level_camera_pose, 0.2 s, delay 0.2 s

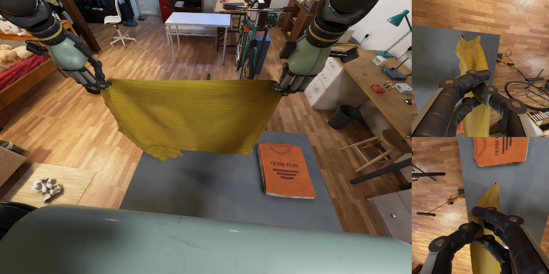R 229 256 360, 2 96 27, -8 27 -96, 0, tips 0 -7 144, 23 -3 143, 0 10 147, -23 -6 144. L -342 272 411, 2 96 28, 9 -28 96, 0, tips 0 2 144, 23 6 142, 0 -15 149, -23 0 145. Base. Head 5 55. Camera 873, 0 82 57, 100 0 0
R557564340502596527492527404000t500500500i500500500m500500500r500500500 L415568353502596528509472596000t500500500i500500500m500500500r500500500 B500500500 E500500

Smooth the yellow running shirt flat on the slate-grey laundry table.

Rt500515491i500499499m500487495r500497497 Lt500483490m500517494r500506497
